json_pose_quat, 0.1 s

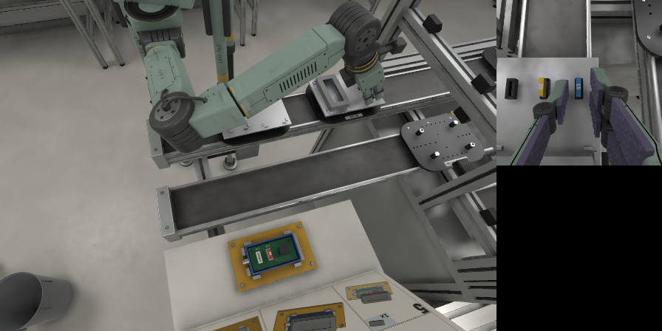R 357 571 70, -20 54 -82, 94 35 0, 22. Base. Camera 834 279 568, -43 -1 -90, -9 100 4
{"arm": {"position": [0.357, 0.571, 0.070], "rotation": [0.248, -0.544, -0.783, -0.170], "gripper": 0.022}, "base": [0.000, 0.000, 0.000]}

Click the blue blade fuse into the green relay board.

{"arm": {"gripper": 0.000}}
